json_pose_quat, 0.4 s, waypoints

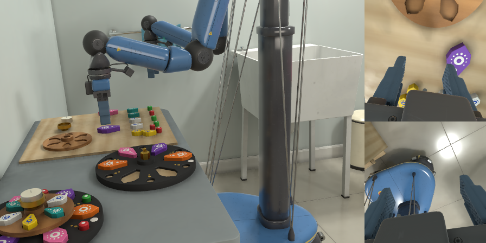R 363 -318 879, 0 0 -100, -17 -99 0, 94. L 486 347 872, 0 1 -100, 15 -99 -1, 54. Base. Camera 267 1516 1207, -1 -95 -30, -100 3 -6
{"right": {"position": [0.363, -0.318, 0.879], "rotation": [0.001, 0.996, -0.085, -0.001], "gripper": 0.094}, "left": {"position": [0.486, 0.347, 0.872], "rotation": [0.003, -0.997, -0.078, 0.001], "gripper": 0.054}, "base": [0.000, 0.000, 0.000]}

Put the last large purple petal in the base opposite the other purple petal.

{"left": {"position": [0.495, 0.294, 0.852], "rotation": [-0.001, -0.997, -0.077, 0.001]}}
